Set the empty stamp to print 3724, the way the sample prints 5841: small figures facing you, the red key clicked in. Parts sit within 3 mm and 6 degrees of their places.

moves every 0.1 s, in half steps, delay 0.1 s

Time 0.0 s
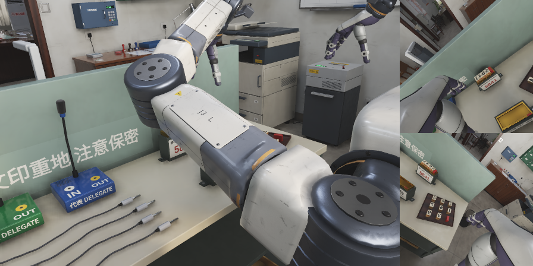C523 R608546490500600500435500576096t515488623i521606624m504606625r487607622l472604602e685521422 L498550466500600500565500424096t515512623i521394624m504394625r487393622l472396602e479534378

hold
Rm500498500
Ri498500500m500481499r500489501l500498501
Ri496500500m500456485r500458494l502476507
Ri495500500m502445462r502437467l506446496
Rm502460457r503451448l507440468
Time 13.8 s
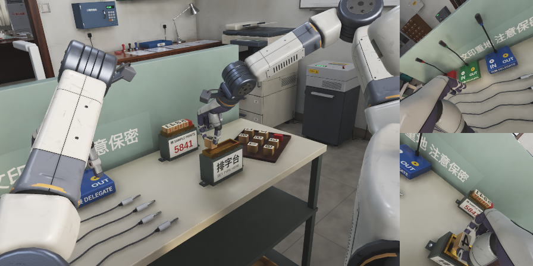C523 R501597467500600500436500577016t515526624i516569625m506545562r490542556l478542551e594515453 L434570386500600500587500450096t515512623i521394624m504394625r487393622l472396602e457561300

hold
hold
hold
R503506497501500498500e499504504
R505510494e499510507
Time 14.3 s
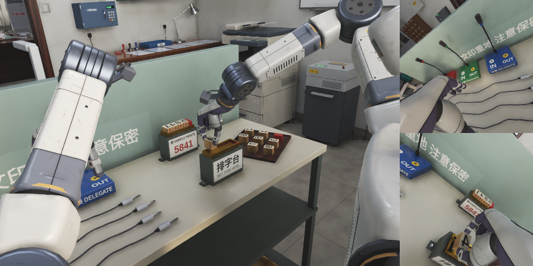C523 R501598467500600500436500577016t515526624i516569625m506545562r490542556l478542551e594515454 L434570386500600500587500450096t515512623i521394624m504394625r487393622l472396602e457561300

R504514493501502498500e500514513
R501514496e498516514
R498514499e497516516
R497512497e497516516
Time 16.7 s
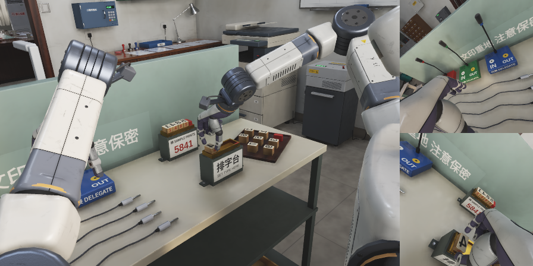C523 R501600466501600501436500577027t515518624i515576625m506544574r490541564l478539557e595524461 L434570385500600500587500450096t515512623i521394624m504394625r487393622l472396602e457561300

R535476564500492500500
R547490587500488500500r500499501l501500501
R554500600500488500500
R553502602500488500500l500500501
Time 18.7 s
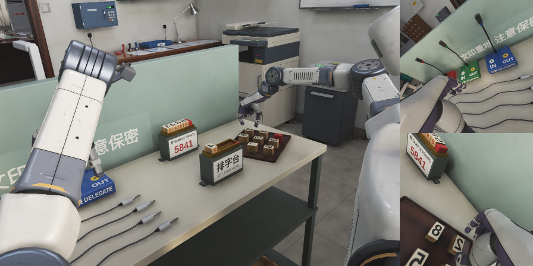C523 R543618545500600500414500550027t515518624i515576625m506543574r490540566l478539560e619560474 L434570386500600500587500450096t515512623i521394624m504394625r487393622l472396602e457561300

R500500500500500500500
hold
hold
R498512499
R498526499500498500500
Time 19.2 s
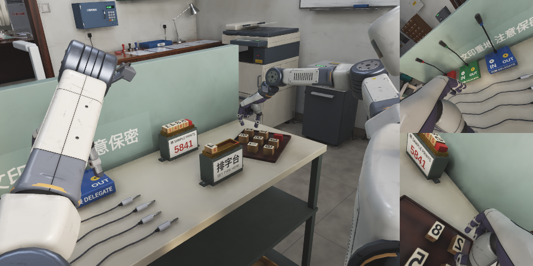C523 R543618545500600500414500550027t515518624i515576625m506543574r490540566l478539560e619560474 L434570386500600500587500450096t515512623i521394624m504394625r487393622l472396602e457561300

R500534500
R499532502
R500520500
R500508500
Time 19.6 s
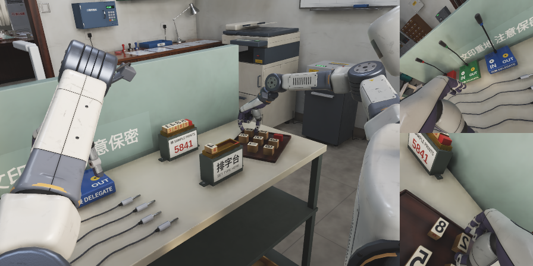C523 R543625545500600500413500549027t515518624i515576625m506543574r490540566l478539560e618562475 L434570386500600500587500450096t515512623i521394624m504394625r487393622l472396602e457561300

hold
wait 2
Rt500505500i500495500
hold
Ri500495500
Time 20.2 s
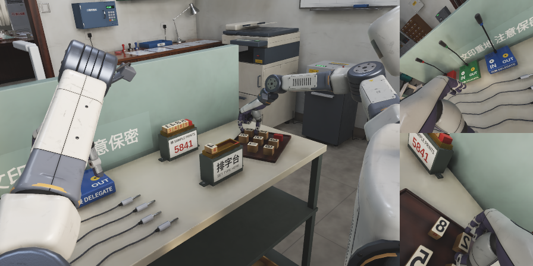C523 R543625545500600500413500549026t515519624i515575625m506543574r490540566l478539560e618562475 L434570386500600500587500450096t515512623i521394624m504394625r487393622l472396602e457561300

Rt500503500i500496500
Rt500503500i500496500
Ri500495500
hold
Rt501511498i502489497m500500498r500500498l501500498
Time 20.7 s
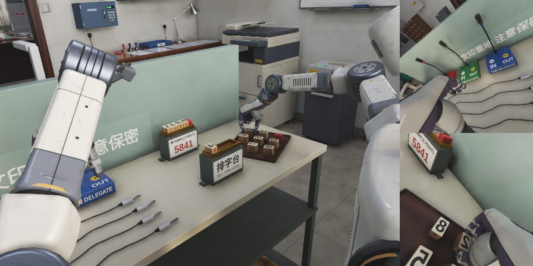C523 R543625545500600500413500549018t515523624i515569626m506543574r490540566l478539560e618562475 L434570386500600500587500450096t515512623i521394624m504394625r487393622l472396602e457561300

Rt501519495i503482494m500500497r500500497
Rt502521494i503481493m500500497l501500497
Rt502522494i503480494m500500497r500500497
Rm500500497r500500497l501500498
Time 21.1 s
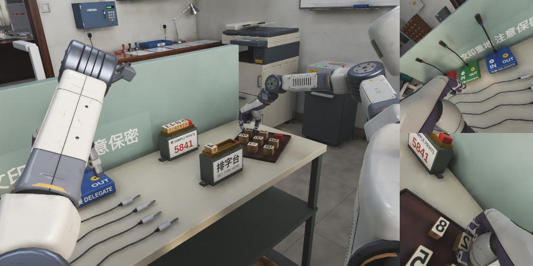C523 R543625545500600500413500549016t515524624i516567625m507543571r490540563l479539557e618562475 L434570386500600500587500450096t515512623i521394624m504394625r487393622l472396602e457561300

R500496500m500500497r500500497l500500498
R500486500i502480494m500500497r500500497l500500498
R498466499
R498444496m500500497r500501497l500501498
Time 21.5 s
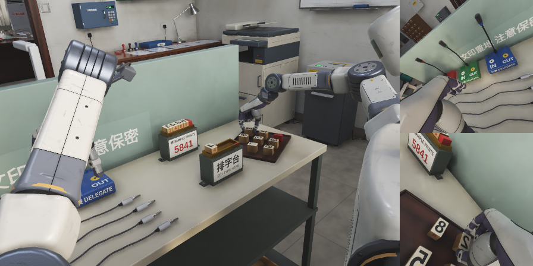C523 R543623545500600500413500549016t515524624i516568625m507544567r490540560l479539554e618562475 L434570386500600500587500450096t515512623i521394624m504394625r487393622l472396602e457561300

R488434477500502500500
R476436448500506500500m500500497l500501498
R464446422498510499500
R457456411500512500500m500501498r500501499l500501499
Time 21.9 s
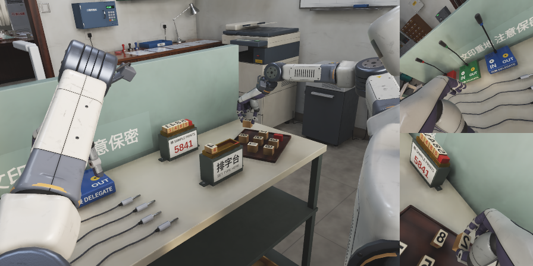C523 R540611538500600500414500552016t515524624i516568625m507544564r490541557l478541552e621559473 L434570386500600500587500450096t515512623i521394624m504394625r487393622l472396602e457561300

R454462406500514500500
R454464406500514500500
R455464404498514499500m500501500r500501499
R455464404498512499500
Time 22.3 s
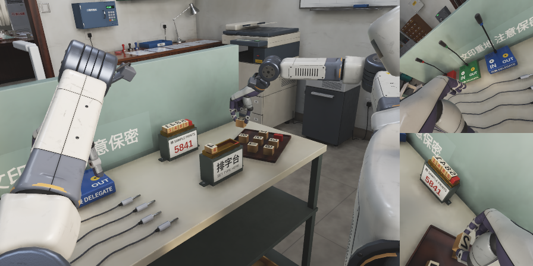C523 R531603520500600501420500559017t515524624i516568625m507545563r490542557l478542551e625555471 L434570386500600500587500450096t515512623i521394624m504394625r487393622l472396602e457561300

R455464404497512500500
R454468406499514502500
R453476403500514500500
R452486402500514500500
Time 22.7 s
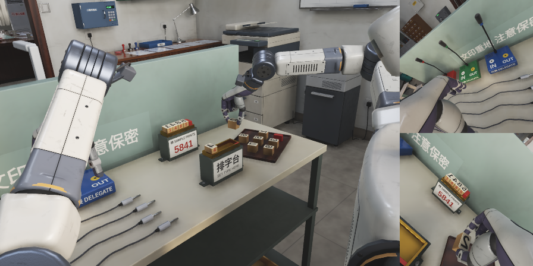C523 R522597501500600500425500567017t515524624i516568625m507545563r490542556l478542551e622546469 L434570386500600500587500450096t515512623i521394624m504394625r487393622l472396602e457561300

R450494401497514500500
R452500402497514500500
R455502407500512500500
R462504418500510500500
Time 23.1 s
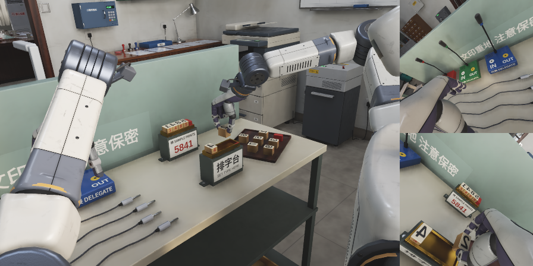C523 R512595481500600500432500573017t515524624i516568625m507545563r490542556l478542551e613533466 L434570386500600500587500450096t515512623i521394624m504394625r487393622l472396602e457561300

R471508439499508502500
R481514463
R492514485
R498508496
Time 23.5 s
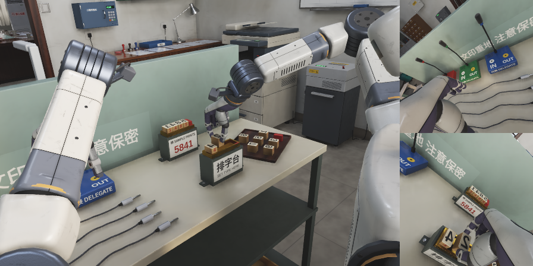C523 R507597470500600500435500576017t515524624i516568625m507545563r490542556l478542551e603526462 L434570385500600500587500450096t515512623i521394624m504394625r487393622l472396602e457561300

hold
hold
R500500500500502500500
hold
hold
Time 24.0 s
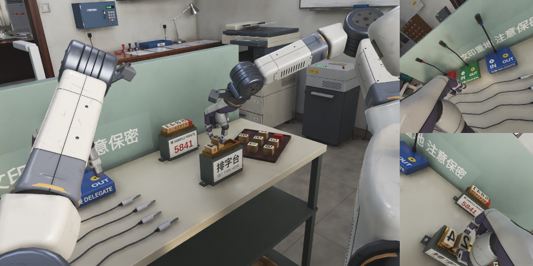C523 R507598470500600500436500576017t515524624i516568625m507545563r490542556l478542551e602526462 L434570386500600500587500450096t515512623i521394624m504394625r487393622l472396602e457561300

R500502503t503521494r499501500l500500499
R499508504500502497500
R499512502
R498514499
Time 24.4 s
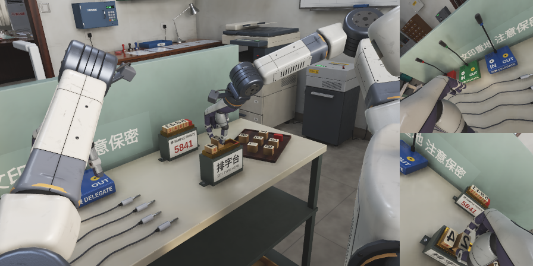C523 R507599470500600500436500577017t516525624i516568625m507545563r490543556l478542551e602526462 L434570386500600500587500450096t515512623i521394624m504394625r487393622l472396602e457561300

R498514499
R498512499
R497510497
R497506497
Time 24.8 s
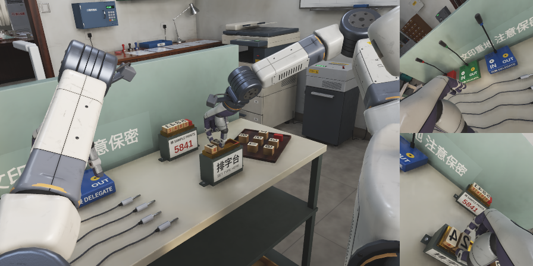C523 R506601470501600500437501577017t516525624i516568625m507545563r489543556l478542551e600526463 L434570386500600500587500450096t515512623i521394624m504394625r487393622l472396602e457561300

R497504497
R498504499
hold
hold
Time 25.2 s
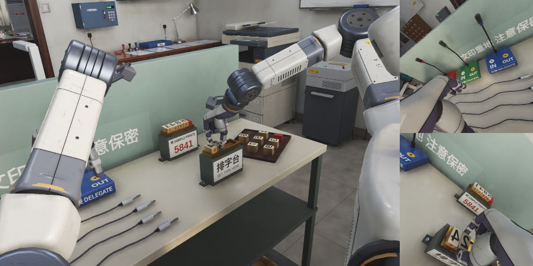C523 R506602470501600500437501577017t516525624i516568625m507545563r489543556l478542551e599526463 L434570386500600500587500450096t515512623i521394624m504394625r487393622l472396602e457561300

hold
Rt502516496i502485496
Rt501505499i501495499
Rt500499500i500501500
Rt500497500i500503500
Rt500495500i500505500
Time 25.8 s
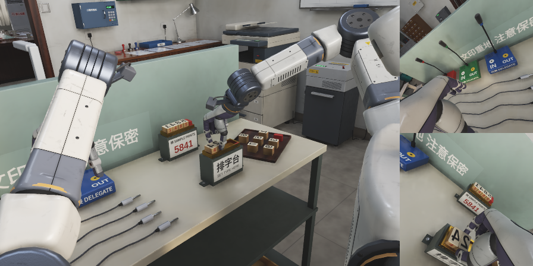C523 R506603470501600500437501577019t516523624i516569625m507545563r489543556l478542551e599526463 L434570386500600500587500450096t515512623i521394624m504394625r487393622l472396602e457561300

Rt500494500i500506500m500499505r500498503l501499504
Rt500496500m500498507r501497504l500499503
Rm500498507r500498507l501498505
R500498500m500500506l500499503
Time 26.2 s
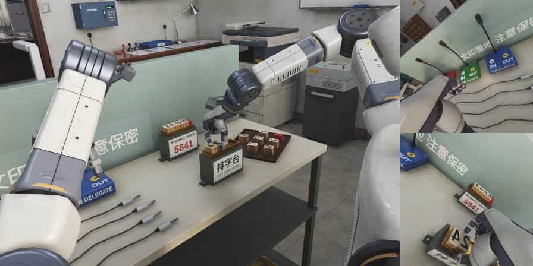C523 R506603470501600500437501577027t516518624i516575625m507544567r490541559l478541553e599526463 L434570386500600500587500450096t515512623i521394624m504394625r487393622l472396602e457561300

R500488500t499500500m500500504r500499503
R503478503m500500503r500500502l501500502
R514468517502496501500r500500502l501500502
R528464534500492500500
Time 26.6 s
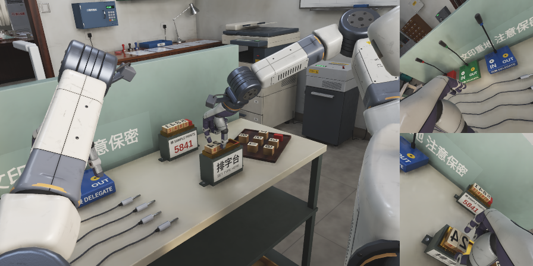C523 R506601470501600500436501577027t515517624i516576625m507543573r490540564l478539557e600525462 L434570386500600500587500450096t515512623i521394624m504394625r487393622l472396602e457561300

R550476558500486500500i499500500r500500501l500500502
R566490577500480500500r500500501
R574504589500478500500
R576510590500478500500
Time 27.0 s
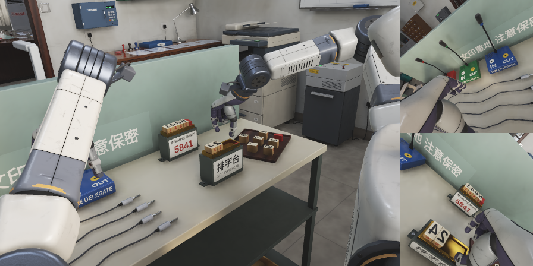C523 R515596480501600500430500571027t515517624i515576625m507543574r490540566l478539559e614533465 L434570385500600500587500450096t515512623i521394624m504394625r487393622l472396602e457561300

R573528585500478500500
R568544578500480500500
R563560574500482500500
R557568569500482500500
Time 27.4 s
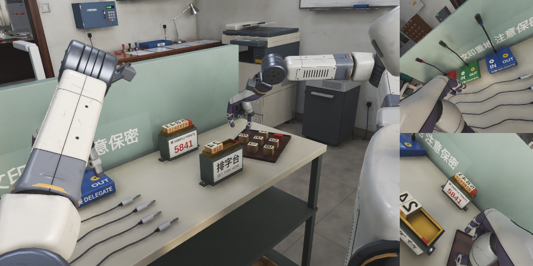C523 R529600497500600500420500560027t515517624i515576625m507543574r490540566l478539559e631555469 L434570385500600500587500450096t515512623i521394624m504394625r487393622l472396602e457561300

R546570557501484498500e513670500
R538566545501488498500e501638493
R526550528501494498500e501580490
R515534513e504536493
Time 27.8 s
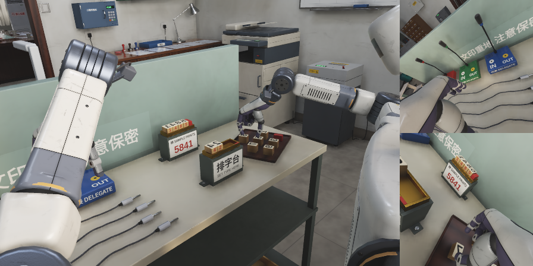C523 R539614509500600499414500551027t515517624i515576625m507543574r490540566l478539559e635586469 L434570386500600500587500450096t515512623i521394624m504394625r487393622l472396602e457561300

R505516504
hold
hold
R500500500500498500500
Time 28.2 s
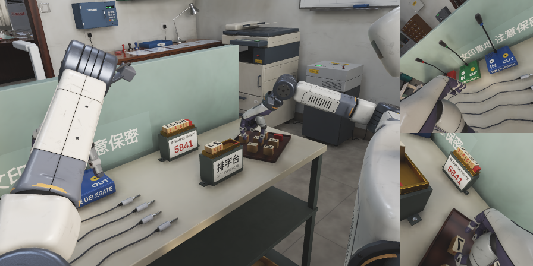C523 R541618511500600500414500550027t515517624i515576625m507543574r490540566l478539559e635591468 L434570386500600500587500450096t515512623i521394624m504394625r487393622l472396602e457561300

hold
R500500500500500500500
R500506500
R500518497500498500500
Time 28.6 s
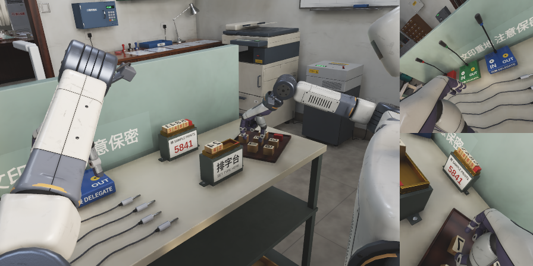C523 R541618511500600500413500550027t515517624i515576625m507543574r490540566l478539559e635591468 L434570386500600500587500450096t515512623i521394624m504394625r487393622l472396602e457561300

R500530497
R500532500
R500526500
hold
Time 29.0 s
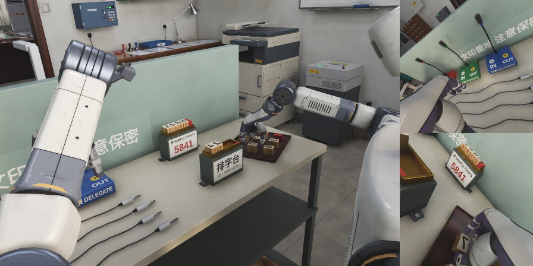C523 R541624511500600500413500549027t515517624i515576625m507543574r490540566l478539559e635594467 L434570386500600500587500450096t515512623i521394624m504394625r487393622l472396602e457561300

hold
R500500500
hold
Rt500505500i500495500
hold
Ri500495500
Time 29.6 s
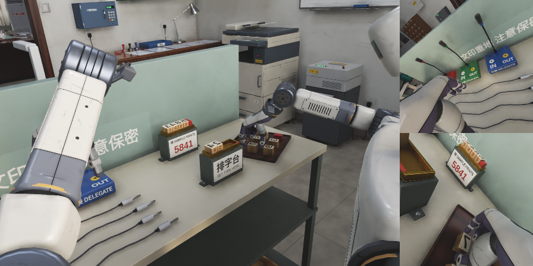C523 R541625511500600500413500549026t515518624i515575625m507543574r490540566l478539559e635595467 L434570386500600500587500450096t515512623i521394624m504394625r487393622l472396602e457561300

Rt500503500i500494500
Rt500503500
Rt500503500i500494500
Rt501504500i501495499
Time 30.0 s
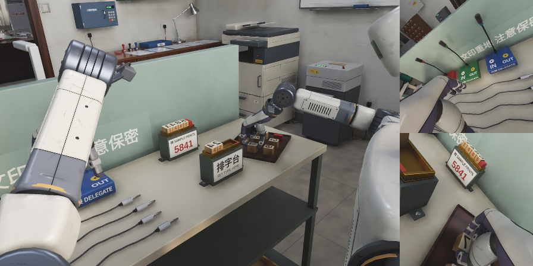C523 R541625511500600500413500549019t515523624i515569626m507543574r490540566l478539559e635595467 L434570386500600500587500450096t515512623i521394624m504394625r487393622l472396602e457561300

Rt501512497i502487496m500500498r500500497l501500498
Rt502520494i503480493m500500497
Rt502522494i503480494m500500497r500500497l501500497
Rt502522494i503480494m500500497r500500497
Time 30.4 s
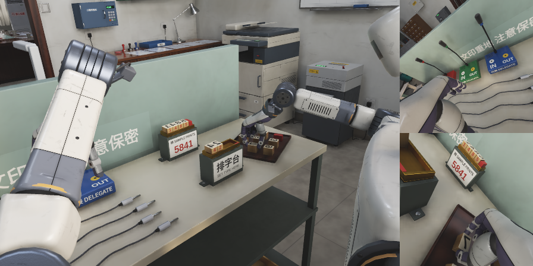C523 R541625511500600500413500549017t515523624i515567625m507543572r490540564l479539557e635595467 L434570386500600500587500450096t515512623i521394624m504394625r487393622l472396602e457561300

Rm500500497r500500497l501500498
R500498500m500500497r500500497l500500498
R500490500m500500497r500500497l500500498
R500476500
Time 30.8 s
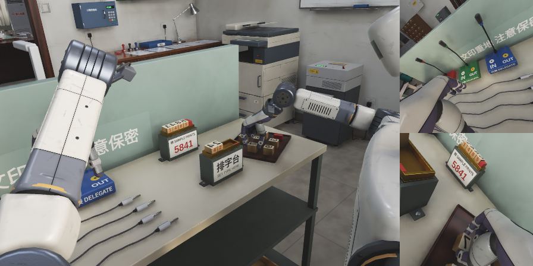C523 R541625511500600500413500549016t515524624i515567625m507543568r490540560l479539555e635595467 L434570386500600500587500450096t515512623i521394624m504394625r487393622l472396602e457561300

R498454499m500500497r500501497l500501498
R495436493500502500500
R479424475500508500500
R462422455500512500500m500501498r500501499l500501499
